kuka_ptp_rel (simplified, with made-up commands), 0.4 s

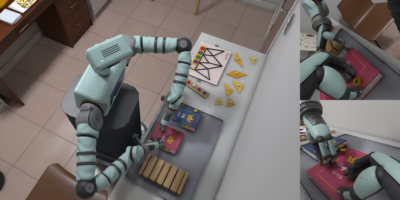R joints 40 80 -63 135 31 -23 104, 373 -126 48, -15 69 -71, 97 22 1, 23, tips 13 22 104, 20 57 105, 5 58 105. L joints 101 41 -101 108 112 -31 -16, 396 -33 49, 0 0 -100, 16 99 0, 23, tips 12 -21 104, 20 -57 105, 5 -57 105. Torso joints 190. Base. Camera 547 -639 1438, -18 46 -87, 94 33 -2

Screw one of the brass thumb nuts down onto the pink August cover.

R: PTP_REL {A1 0.05, A2 -0.05, A3 -0.02, A4 0.01, A5 0.05, A6 -0.09, A7 0.02}
R: GRIP(24.8)
L: PTP_REL {A1 -4.54, A2 1.59, A3 4.44, A4 9.83, A5 -45.25, A6 -11.56, A7 67.88}
L: GRIP(22.5)
